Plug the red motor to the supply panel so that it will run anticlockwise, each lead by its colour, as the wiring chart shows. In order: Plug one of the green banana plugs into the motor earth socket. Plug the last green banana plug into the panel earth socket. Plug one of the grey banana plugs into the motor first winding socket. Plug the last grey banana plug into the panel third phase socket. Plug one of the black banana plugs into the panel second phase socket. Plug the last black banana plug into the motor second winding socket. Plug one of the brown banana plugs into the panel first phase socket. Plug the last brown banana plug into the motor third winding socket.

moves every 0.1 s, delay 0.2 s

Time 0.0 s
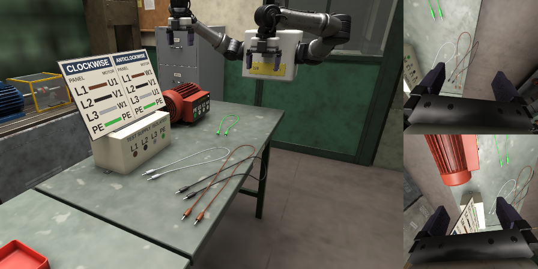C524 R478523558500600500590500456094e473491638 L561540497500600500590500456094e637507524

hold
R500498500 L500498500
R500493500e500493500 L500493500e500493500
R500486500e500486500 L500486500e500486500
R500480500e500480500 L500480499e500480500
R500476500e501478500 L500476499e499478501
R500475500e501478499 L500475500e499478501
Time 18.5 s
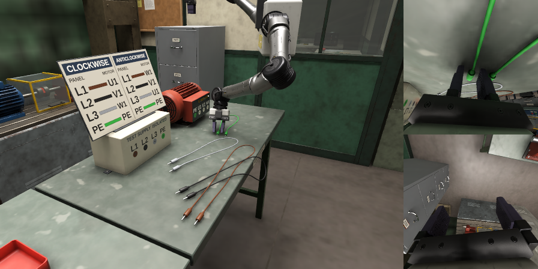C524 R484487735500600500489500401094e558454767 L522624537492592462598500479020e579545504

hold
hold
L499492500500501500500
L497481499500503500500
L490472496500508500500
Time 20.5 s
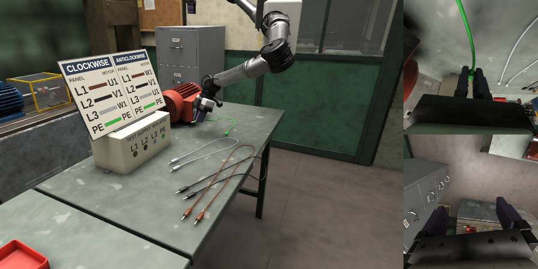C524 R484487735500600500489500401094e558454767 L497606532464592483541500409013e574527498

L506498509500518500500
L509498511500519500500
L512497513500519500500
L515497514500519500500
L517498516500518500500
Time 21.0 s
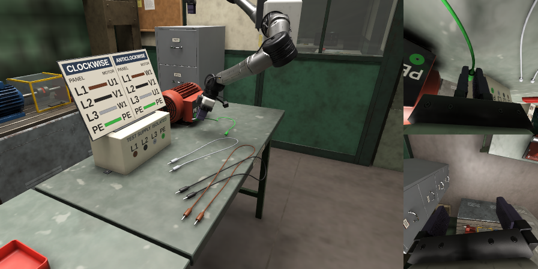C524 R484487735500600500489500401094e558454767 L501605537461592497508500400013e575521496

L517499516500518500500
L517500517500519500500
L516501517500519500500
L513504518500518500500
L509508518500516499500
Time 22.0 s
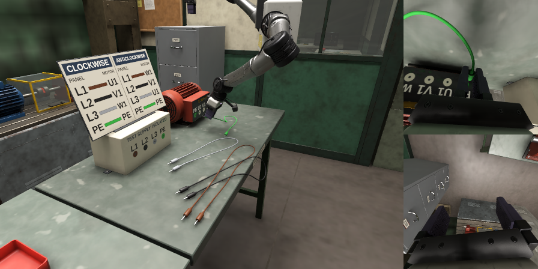C524 R484487735500600500489500401094e558454767 L511610553465592518456500410013e576523496

hold
L493500504
L487500507499500500500
L484500509
L485500509
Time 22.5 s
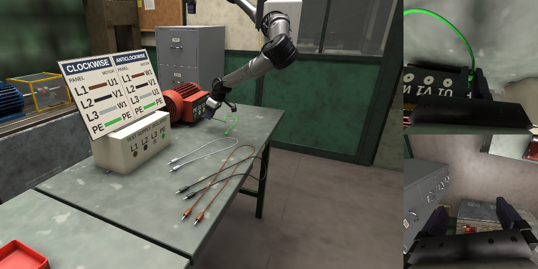C524 R484487735500600500489500401094e558454767 L508610554465592517456500410013e575526497

L488500507
L490500505
L491500504
L491500504
L491500505500501500500
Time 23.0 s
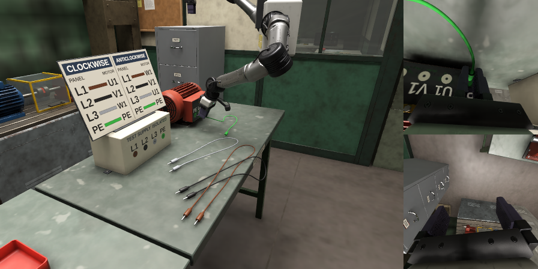C524 R484487735500600500489500401094e558454767 L502610558465592517456500410013e572533500

L490499505
L489499505
L488498506501500502500e494504503
L488497506
L486497507
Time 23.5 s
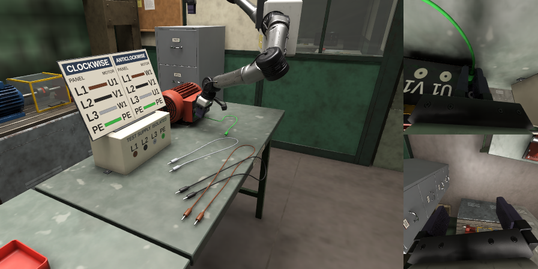C524 R485487734500600500489500401094e558454767 L499610559466592517455500411013e570536501

L487497506
hold
hold
L494499503500500501500
L498500501500500500500
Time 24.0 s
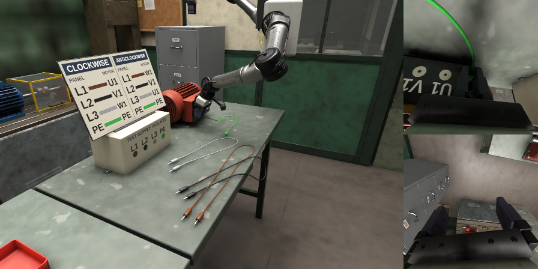C524 R485487734500600500489500401094e558454767 L497610560465592517455500411013e569537502

L500500500
L501500499500500500500
L502500499
hold
hold
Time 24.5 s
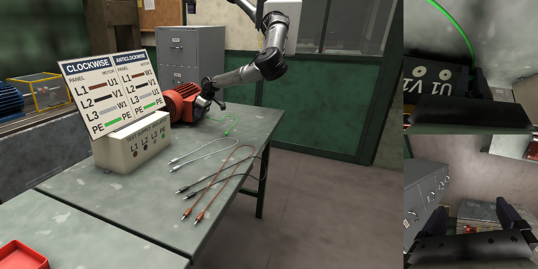C524 R484487735500600500489500401094e558454767 L497610560465592517455500411013e570536502

L501500499500500499515
hold
L502500499
hold
hold
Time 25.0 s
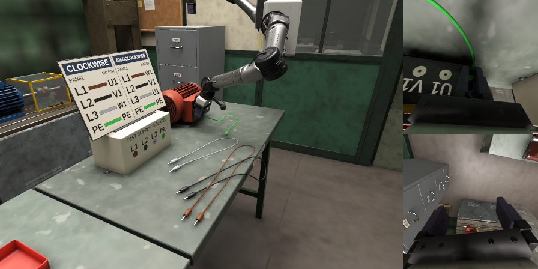C524 R484487735500600500489500401094e558454767 L498610560465592517455500411021e570536501

hold
L500499500
L503491498500499500500
L506482496500497500500
L511476493500492500500
L514476491500487500500
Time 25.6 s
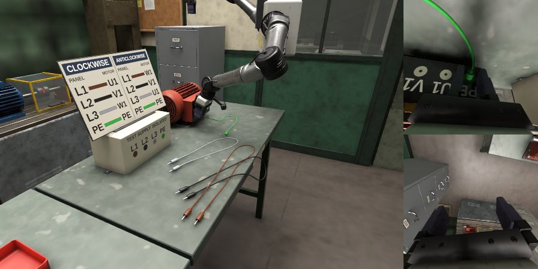C524 R484487735500600500489500401094e558454767 L499607559465592517456500410028e571532500

L514483490500484500500
L513491490500482500500
L513496490500481500500
L513500491500481500500
L512502490500481500500
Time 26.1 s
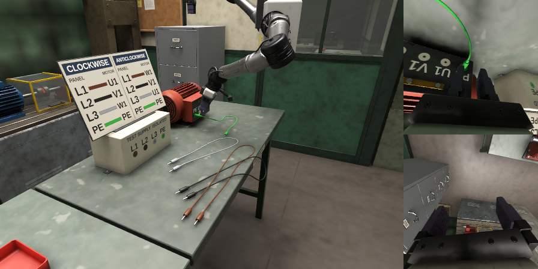C524 R484487735500600500489500401094e558454767 L505598554462592507482500402028e574522496

L511503491500482500500
L511504491499482500500
L511504491499481500500
L512504491500481500500
L511504491500482500500
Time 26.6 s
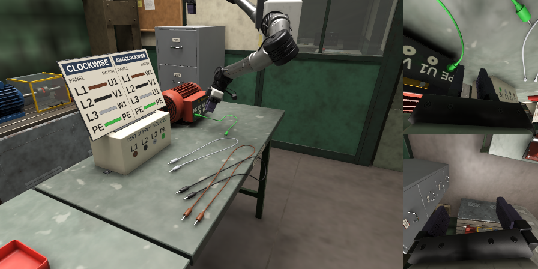C524 R484487735500600500489500401094e558454767 L512600549462592493516499401028e576521496

L512504491500482500500
L512504492500481500500
L512503491500481500500
L512504491500481500500
L512504491499482500500
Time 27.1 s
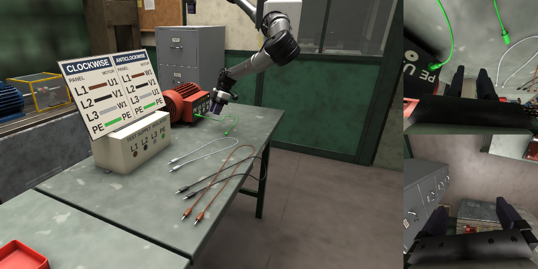C524 R484487735500600500489500401094e558454767 L518602545466592481549500413028e577521496

L512504492500482500500
L512504492500481500500
L512504491500481500500
L513505491500482500500
L513505491500482500500
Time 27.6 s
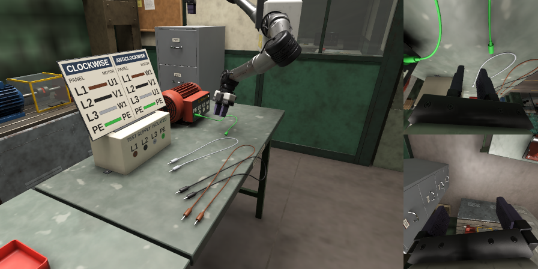C524 R484487735500600500489500401094e558454767 L524604540475592470576500435028e578522496

L512506492499482500500
L511508493500483500500
L509511495500487500500
L507511496500491500500
L504508498500495500500
